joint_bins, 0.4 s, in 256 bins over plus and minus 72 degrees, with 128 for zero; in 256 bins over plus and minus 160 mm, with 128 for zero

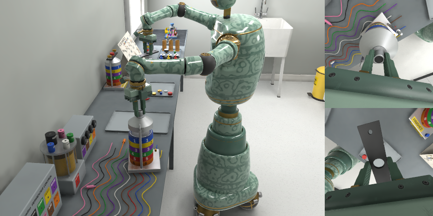R joints 113 32 -107 87 136 -99 29, 524 -168 292, 0 1 -100, 81 -59 -1, 39. L joints 103 72 -96 61 129 -115 -19, 448 618 267, -3 1 -100, -72 -70 2, 23. Torso joints 370. Base. Camera 216 1857 920, 10 -89 -45, -99 -10 -1

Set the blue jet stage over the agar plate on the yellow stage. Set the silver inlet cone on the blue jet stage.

128 128 128 128 128 128 128 3 126 128 128 128 127 131 127 31 128 128 128 128
